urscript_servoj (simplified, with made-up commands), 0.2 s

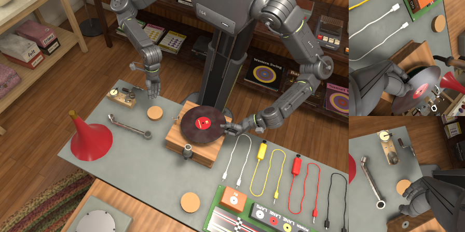R joints 60 35 -85 108 -123 77 32, 472 -57 172, 55 50 -67, -50 -45 -74, 19, tips 12 23 105, 18 55 106, 3 55 105, -10 55 102, -23 57 92. L joints -31 47 10 111 90 -51 98, 379 280 166, 44 -90 -7, -16 -16 97, 0, tips 13 -35 103, 17 -44 105, 3 -42 104, -11 -40 101, -22 -41 91. Torso joints 849. Base. Camera 869 400 989, -41 -32 -85, -65 76 3
right: servoj([1.0411, 0.6079, -1.4768, 1.8873, -2.1547, 1.3394, 0.5584])
right: rq_move(195)
right: set_thumb([0.012, 0.023, 0.105])
right: set_index([0.018, 0.055, 0.106])
right: set_middle([0.003, 0.055, 0.105])
right: set_ring([-0.010, 0.055, 0.102])
right: set_little([-0.023, 0.057, 0.092])
left: servoj([-0.5394, 0.8131, 0.1824, 1.9393, 1.5737, -0.8907, 1.7179])
left: rq_move(255)
left: set_thumb([0.013, -0.035, 0.103])
left: set_index([0.017, -0.044, 0.105])
left: set_middle([0.003, -0.042, 0.104])
left: set_ring([-0.011, -0.040, 0.101])
left: set_little([-0.022, -0.041, 0.091])
set_torso([0.849])
set_base([0.000, 0.000, 0.0000])

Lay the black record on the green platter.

right: set_thumb([0.012, 0.024, 0.105])
left: servoj([-0.5041, 0.7958, 0.1358, 1.9119, 1.5542, -0.8790, 1.7288])
left: set_thumb([0.016, -0.075, 0.072])
left: set_index([0.015, -0.016, 0.086])
left: set_middle([0.004, -0.034, 0.100])
left: set_ring([-0.009, -0.036, 0.100])
set_base([0.000, 0.000, 0.0001])
